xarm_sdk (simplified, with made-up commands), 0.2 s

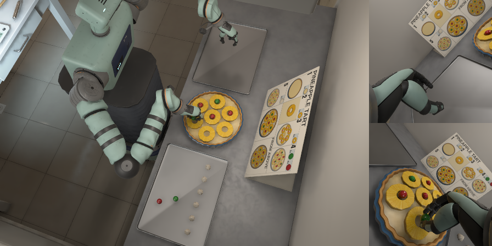R 452 -116 65, 0 0 -100, 99 17 0, 14, tips 13 24 105, 21 49 106, 5 51 105. L 503 242 135, 0 0 -100, -100 0 0, 24, tips 13 -14 105, 13 -65 106, 5 -37 62. Base. Camera 694 -605 1293, -20 34 -92, 94 32 -9
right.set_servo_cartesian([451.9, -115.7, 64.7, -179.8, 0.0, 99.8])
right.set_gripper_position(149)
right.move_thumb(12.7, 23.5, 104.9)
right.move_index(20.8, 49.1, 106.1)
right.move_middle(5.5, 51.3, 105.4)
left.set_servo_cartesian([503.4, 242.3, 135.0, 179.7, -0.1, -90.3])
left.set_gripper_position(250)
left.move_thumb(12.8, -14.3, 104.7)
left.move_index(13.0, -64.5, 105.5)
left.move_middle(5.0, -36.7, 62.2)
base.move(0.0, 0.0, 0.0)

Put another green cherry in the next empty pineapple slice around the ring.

right.set_servo_cartesian([454.6, -115.7, 50.6, -179.8, 0.0, 99.7])
right.set_gripper_position(0)
right.move_thumb(13.9, 29.2, 103.8)
right.move_index(20.0, 45.2, 105.0)
right.move_middle(5.3, 50.6, 104.9)
left.set_servo_cartesian([503.7, 242.6, 134.6, 179.7, -0.1, -90.3])
left.set_gripper_position(251)
left.move_thumb(13.3, -14.2, 104.7)
left.move_index(13.0, -65.2, 105.5)
left.move_middle(5.2, -36.3, 61.8)
base.move(-0.2, 0.0, 0.0)
